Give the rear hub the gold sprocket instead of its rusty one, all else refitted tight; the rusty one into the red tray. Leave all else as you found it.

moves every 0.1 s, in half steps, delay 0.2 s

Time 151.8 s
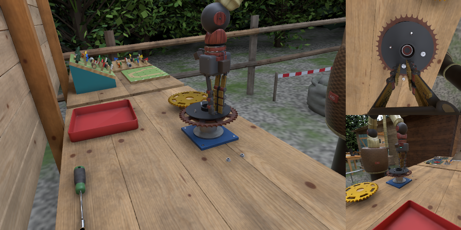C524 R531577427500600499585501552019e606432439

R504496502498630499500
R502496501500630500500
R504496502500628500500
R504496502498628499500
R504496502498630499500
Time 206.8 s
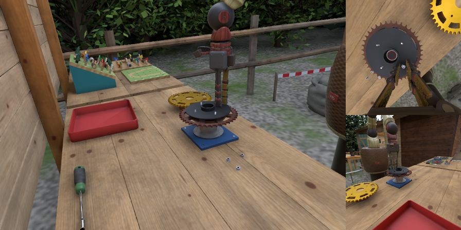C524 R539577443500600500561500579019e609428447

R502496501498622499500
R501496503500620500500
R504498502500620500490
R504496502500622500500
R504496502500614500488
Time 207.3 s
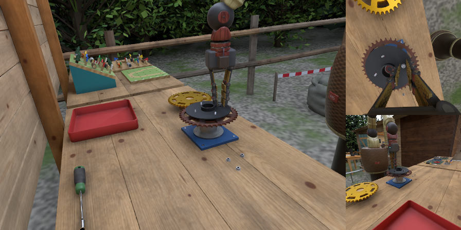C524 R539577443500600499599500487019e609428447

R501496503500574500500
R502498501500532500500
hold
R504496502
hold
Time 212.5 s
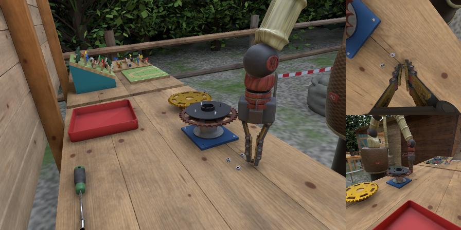C524 R553603390500600499593499463007e607446415

hold
hold
hold
R502498501
hold
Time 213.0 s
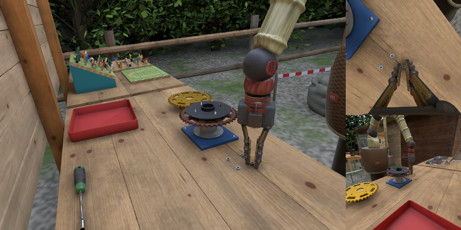C524 R553604390501600499593499462018e607447415

hold
hold
R502478501
R502456501
R501430503
R505418504
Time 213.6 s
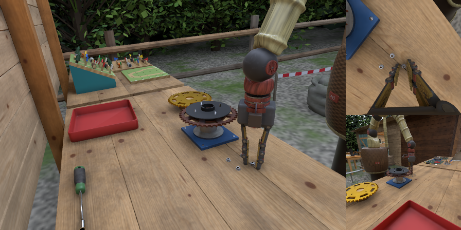C524 R553602390501600499593499462022e608444415

R503402504
R500394504500500500538
R494394517
R485404535
R470434563501502498500
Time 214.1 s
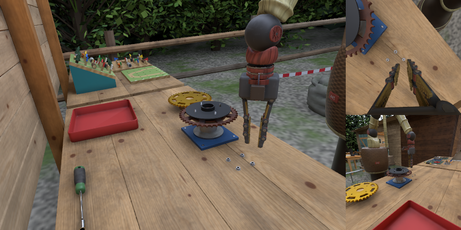C524 R553580391500600499593500463022e616428420

R456464586
R450490598501502498500
R448496599
R450498598502502501500
R453498597
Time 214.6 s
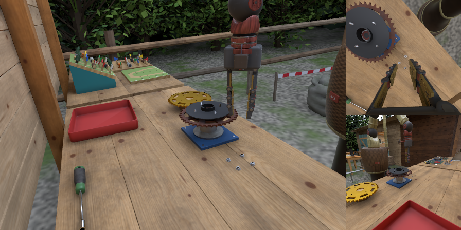C524 R543569408501600499592499461046e614425431

R455496594502502501500
R458498586
R463504576501502503500
R468512562501502503500
R480522541
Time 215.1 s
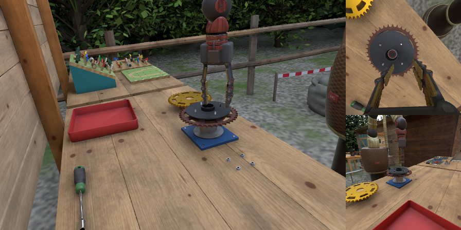C524 R531569431501600499592499460060e608429442

R491530522
R501530507
R504522502
R504510502
hold
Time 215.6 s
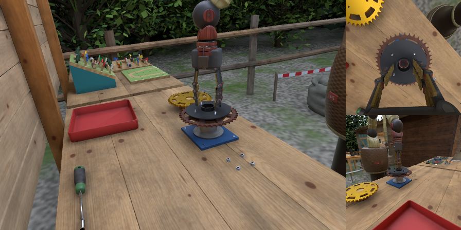C524 R527575438500600499591499460060e604433445

hold
R502496501500500500460
R502496501500500500460
R502496501500500500460
hold
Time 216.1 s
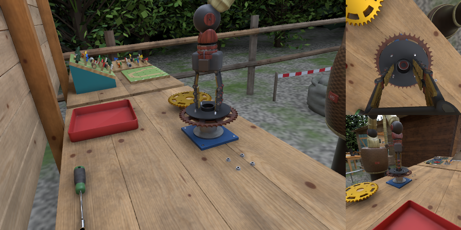C524 R527577438500600499592500460060e603435445

hold
R504496502500500500460
R504496502500500500460
R502496501500500500490
R502496501500500500490
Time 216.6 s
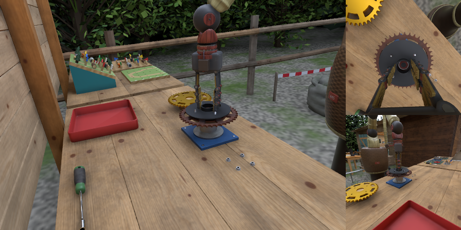C524 R527577438500600500592500460048e603435445

R502496501500500500490
hold
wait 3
R503484504
R503474504
R503472504
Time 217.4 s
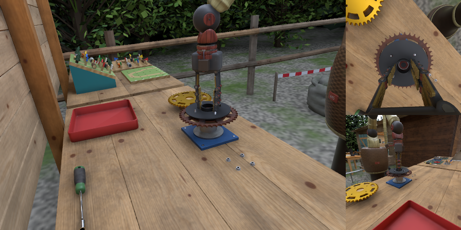C524 R527577438501600500592499460047e604434445

R504480500
R508478488
R513470473
R523474447
R532486424
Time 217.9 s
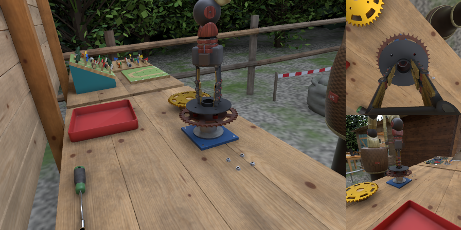C524 R528571436500600500591500460047e606430444

R536494411
R538496407
R538496407
R540496408
R538494407
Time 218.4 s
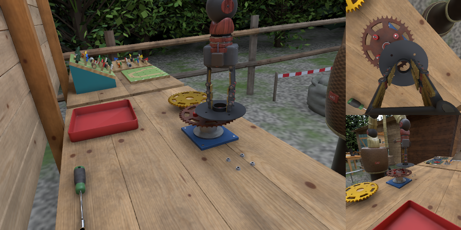C524 R536570414500600500592500460047e611427432

R538494407
R538494407
R538494407
R538496407497500501500
R538496407
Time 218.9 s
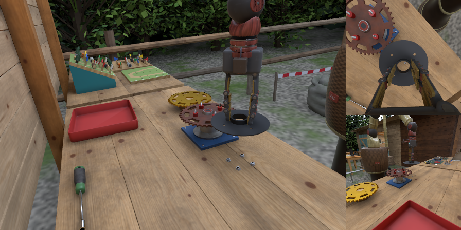C524 R545569390500600500591500460047e616427420

R540496408
R538494407
R538494407
R536500411
R530530432
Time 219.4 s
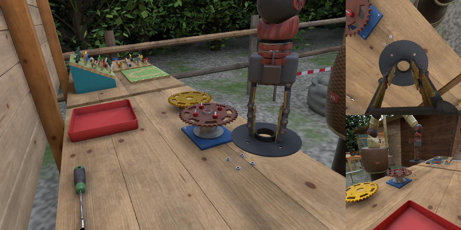C524 R554569367500600500591500460047e621428408

R520564459
R510588485
R502592496
R503586504
R503576504
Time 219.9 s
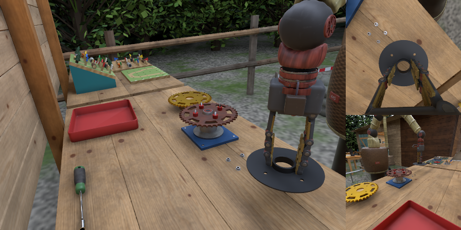C524 R558585356501600500591500460047e618439399

R505560503
R504550502
R502534501
R503524504498500499513
R501510503
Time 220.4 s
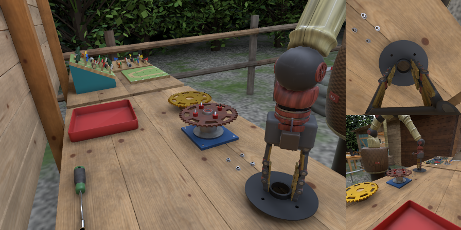C524 R558601356500600500591500460047e614450396

hold
hold
hold
hold
hold
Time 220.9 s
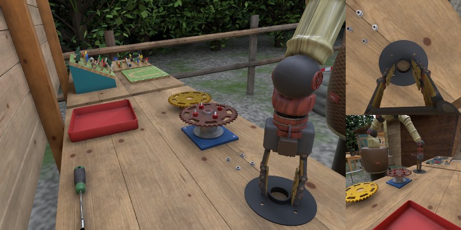C524 R558603356501600499591499460058e613452396

hold
R504484502
R504474502
R502474501
R503480504
R503468504
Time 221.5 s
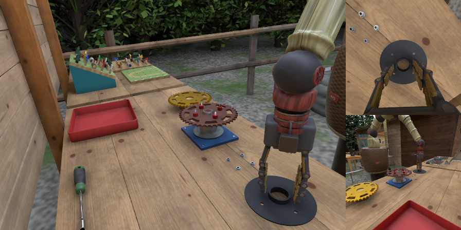C524 R558600356500600499591499460060e614449397

R501446503
R502420501
R503404504
R502388505
R499390515502496501468
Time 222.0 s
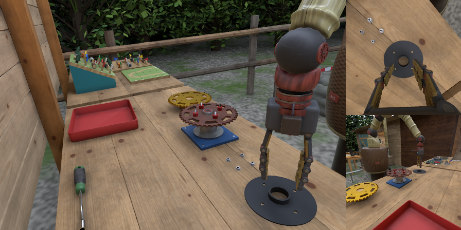C524 R558586356500600499591499460060e618439399

R484416548502486501500
R469450583501476498500
R461482608501468498500
R459494613500466500500
R460498614502464501500
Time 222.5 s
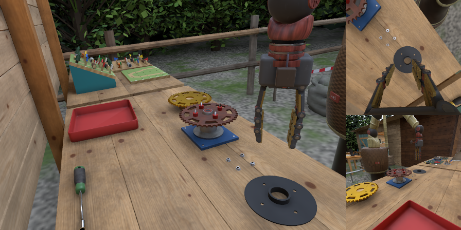C524 R554569367500600499595499470051e621428407

R461496612502464501500
R461496612502464501500
R461498612502464501500
R459498613502464501500
R460498611502466501500
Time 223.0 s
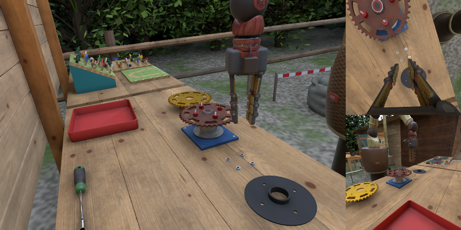C524 R542569398501600499600499504028e614426424

R461498608502466501500
R466500599502468501500
R472516580501474503500
R481532558501482503500
R491546531502490501500
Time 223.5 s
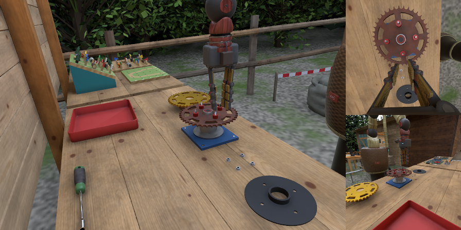C524 R533570423501600499595500532028e609428437

R497544512
R502536501
R504524500
R504510502
hold
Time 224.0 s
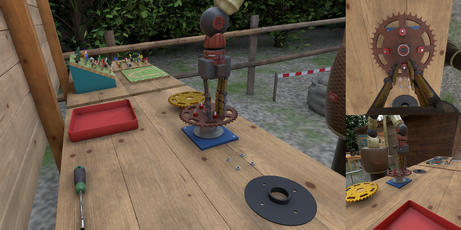C524 R531580426501600499593500536028e604435438

hold
R502498501500500500484
hold
hold
R504496502
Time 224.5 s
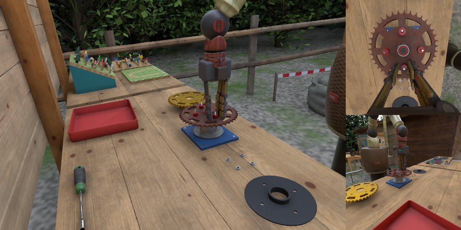C524 R531581426500600500593500536028e604436438

hold
hold
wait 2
R502496501499500502496
hold
hold
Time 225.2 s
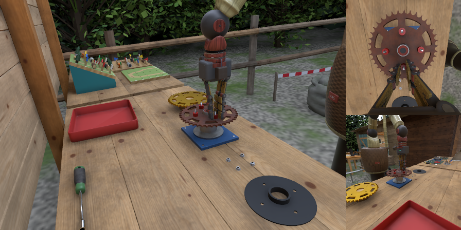C524 R531581426501600500593500536016e604436438

hold
hold
hold
R502484501
R502472501
R502460501
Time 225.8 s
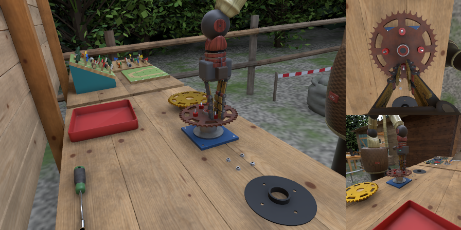C524 R531581426500600499593500536016e604435438

R502456501
R499452493
R499454479
R496468454
R490480429
